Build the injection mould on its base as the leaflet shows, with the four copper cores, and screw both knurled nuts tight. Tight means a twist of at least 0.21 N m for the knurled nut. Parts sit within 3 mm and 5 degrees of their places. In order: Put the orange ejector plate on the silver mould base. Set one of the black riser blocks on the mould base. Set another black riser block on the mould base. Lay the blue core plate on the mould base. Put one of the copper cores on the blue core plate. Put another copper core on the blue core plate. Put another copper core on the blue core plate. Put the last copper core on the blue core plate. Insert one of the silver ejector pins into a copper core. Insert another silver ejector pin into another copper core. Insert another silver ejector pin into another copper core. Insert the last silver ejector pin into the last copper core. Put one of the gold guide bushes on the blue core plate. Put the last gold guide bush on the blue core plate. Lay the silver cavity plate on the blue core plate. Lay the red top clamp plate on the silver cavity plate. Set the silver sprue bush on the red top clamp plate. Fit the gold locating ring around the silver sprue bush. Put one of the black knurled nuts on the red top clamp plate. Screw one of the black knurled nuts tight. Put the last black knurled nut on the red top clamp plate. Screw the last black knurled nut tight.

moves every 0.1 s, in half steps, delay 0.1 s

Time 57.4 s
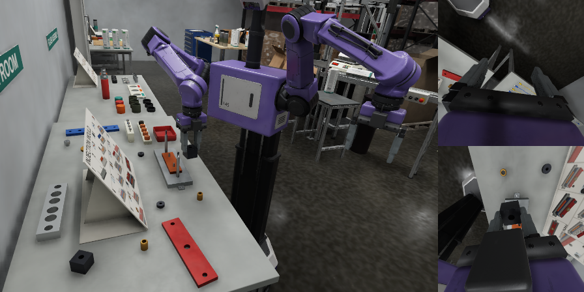C526 R481610480500600499412499453039e438529551 L607577419500600500579500438094e564503488

R443504566503518500500e464496569
R465522542
R481532521501506502500
R494528508
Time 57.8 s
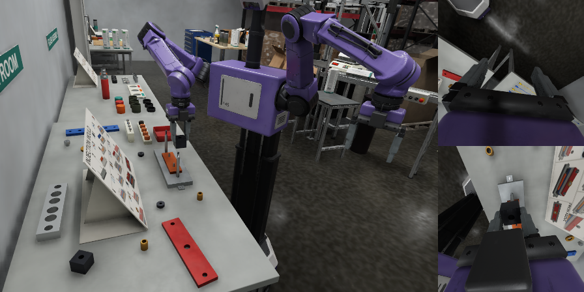C526 R473610489500600500408500461039e434529559 L607577420500600500579500438094e564503488

R497522503500502500500
R500516503
R498510501
R500506500
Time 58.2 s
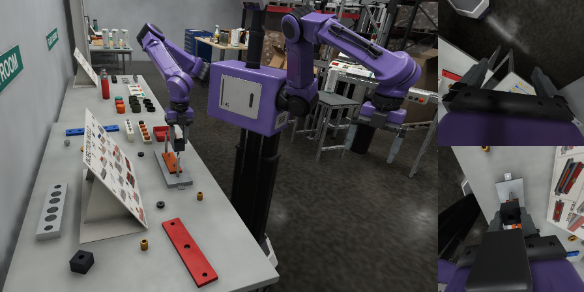C526 R472614490500600500407500463039e433530559 L607577419500600500579500438094e564503488

hold
hold
hold
hold
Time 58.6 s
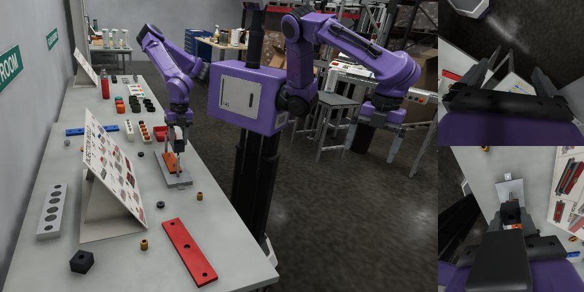C526 R472615490500600500407500463039e433530559 L607577419500600500579500438094e564503488

R500508500
R502518499
R502530499
R502536499
R500534500
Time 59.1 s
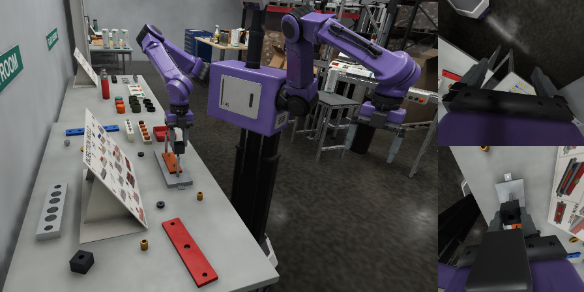C526 R472618490500600500407500463039e433531557 L607577419500600500579500438094e564503488

R500530500
R500528500500500500500
R501532502e495518488
R500540500e494520487
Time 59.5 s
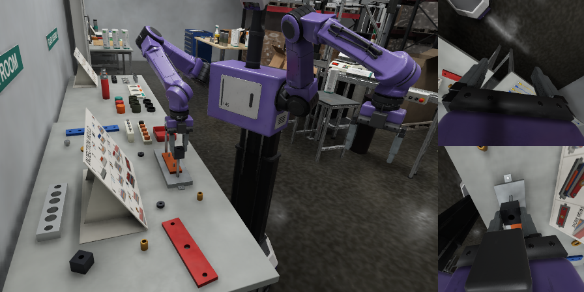C526 R472623490500600500407500463039e433533556 L607577419500600500579500438094e564503488

R500548500e493526482
R500554500e495528481
R498558501
R501560502
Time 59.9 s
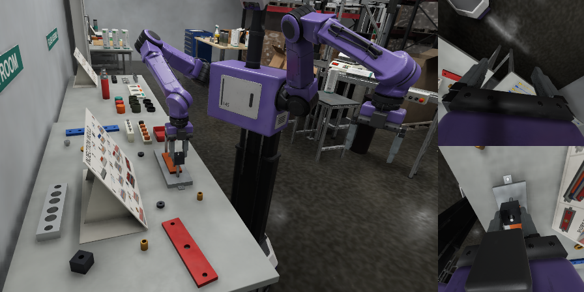C526 R472630490500600500407500463039e432537553 L607577419500600500579500438094e564503488

R500558500
R501554502
R500548500
R501538502
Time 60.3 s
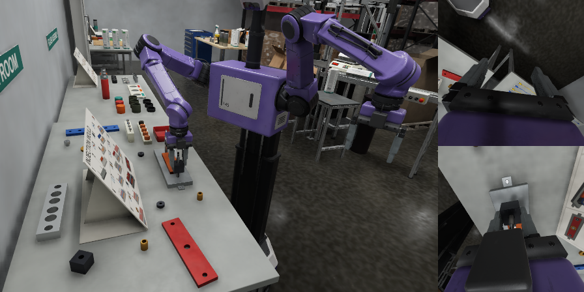C526 R472638490500600500407500463039e432540550 L607577419500600500579500438094e564503488

R498528501
R500520503
R500514500
Re497510497
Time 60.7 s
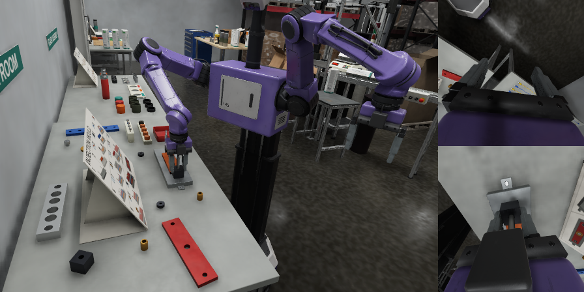C526 R472644490500600500407500463039e432543548 L607577419500600500579500438094e564503488

R500504500
R500502500
hold
hold
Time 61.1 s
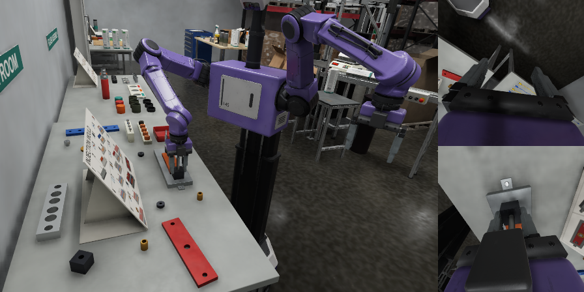C526 R472644490500600500407500463039e431543548 L607577419500600500579500438094e564503488

R500502500500500500514 L484500490500508500500
R500500500 L468498477500518500500
R500484500 L449498464500530500500
R500464500 L437498456500542500500
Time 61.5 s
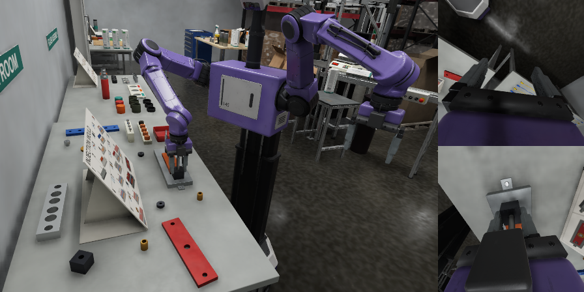C526 R472644490500600500407500463044e431543548 L604577417500600500574500433094e563503488

R500428500 L435498453500548500500
R500400500e502452537 L437496456500552500500e499504486
R500390503e500452541 L441496458500554500500e500506484
R495396507e500458544 L444496461498554501500e500506484
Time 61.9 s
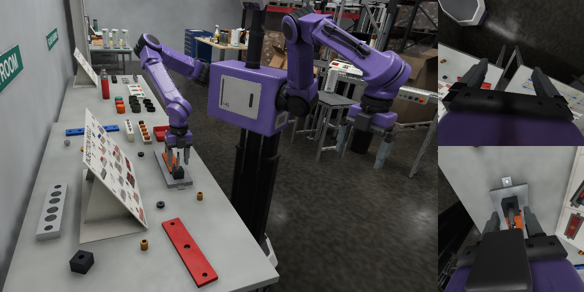C526 R472632490500600500407500463053e432537553 L594577410500600500554500416094e563504486

R478414521e492466553 L447498464498554501500
R457430536e482476572 L448498465498554501500
R429446559e468488596 L451498466500554500500
R408456577e462502620 L450498468500554500500
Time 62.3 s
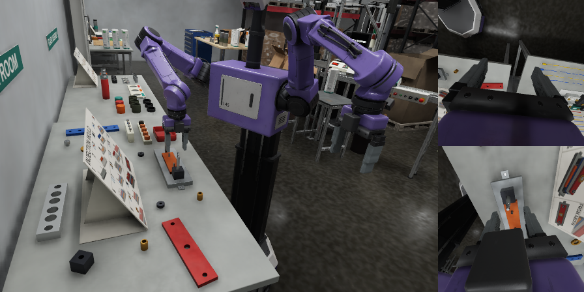C526 R468620493500600500407500463053e431533559 L588577405500600500532500405094e564505484

R392466592e460516637 L450498468500554500500
R386474597e464530644 L453498469498554501500
R384482601e471542646 L456498469498554501500
R382488603e478554646 L456498469498554501500
